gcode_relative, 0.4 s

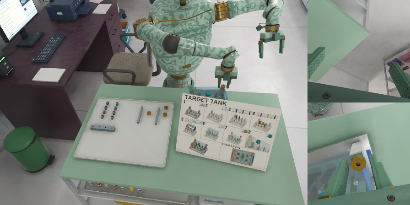R 457 97 113, -1 -2 -100, 40 92 -2, 36. L 428 378 232, 38 0 -92, 0 100 0, 110. Base. Camera 1312 -477 1056, -67 13 -73, 28 96 -8

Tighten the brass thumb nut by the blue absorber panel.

T1 G91 G1 X-0.3 Y0.7 Z0.2 A0.1 B0.0 C47.6 S36.5
